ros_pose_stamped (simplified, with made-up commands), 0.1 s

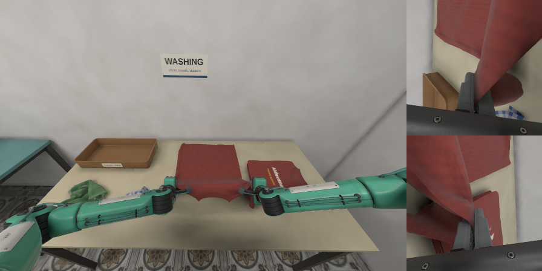R 539 -250 982, 77 -1 -64, 64 0 77, 3. L 543 150 978, 76 0 -65, -65 1 -76, 3. Base. Head 0 38. Camera 142 0 1609, 79 0 -62, 0 -100 0
right_pose: {position: {x: 0.5391, y: -0.2499, z: 0.9817}, orientation: {x: 0.644, y: 0.637, z: 0.295, w: 0.303}}
right_gripper: {position: 0.0028}
left_pose: {position: {x: 0.5431, y: 0.1499, z: 0.9783}, orientation: {x: -0.639, y: 0.644, z: -0.295, w: 0.301}}
left_gripper: {position: 0.0027}
base: {forward: 0.0000, left: 0.0000, turn_left: 0.000}
head: {pan: 0.001, tilt: 0.663}

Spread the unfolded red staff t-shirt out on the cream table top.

right_pose: {position: {x: 0.5110, y: -0.2504, z: 0.9618}, orientation: {x: 0.648, y: 0.641, z: 0.287, w: 0.295}}
right_gripper: {position: 0.0002}
left_pose: {position: {x: 0.5153, y: 0.1492, z: 0.9589}, orientation: {x: -0.643, y: 0.648, z: -0.286, w: 0.292}}
left_gripper: {position: 0.0006}
base: {forward: 0.0000, left: 0.0002, turn_left: 0.000}
head: {pan: 0.001, tilt: 0.661}
